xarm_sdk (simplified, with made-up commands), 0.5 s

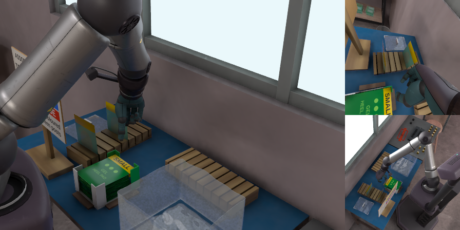R 407 211 117, -23 -20 -95, 37 89 -28, 15, tips 15 25 124, 15 68 126, 6 44 74, -10 40 66, -22 39 59. Base. Camera 51 -711 707, 43 77 -48, 87 -49 1
arm.set_servo_cartesian([407.5, 211.2, 116.8, -163.9, -7.4, 155.2])
arm.set_gripper_position(137)
arm.move_thumb(15.3, 25.3, 124.0)
arm.move_index(15.3, 67.8, 125.5)
arm.move_middle(6.4, 43.6, 74.1)
arm.move_ring(-10.2, 40.4, 66.1)
arm.move_little(-21.7, 38.7, 59.2)
base.move(0.0, 0.0, 0.0)

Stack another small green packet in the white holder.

arm.set_servo_cartesian([414.0, 237.3, 123.6, -167.5, -9.2, 180.2])
arm.set_gripper_position(136)
arm.move_thumb(15.3, 25.4, 124.0)
arm.move_index(15.3, 67.5, 125.5)
arm.move_middle(6.3, 43.3, 74.0)
arm.move_ring(-10.2, 40.4, 65.4)
arm.move_little(-21.5, 38.7, 59.4)
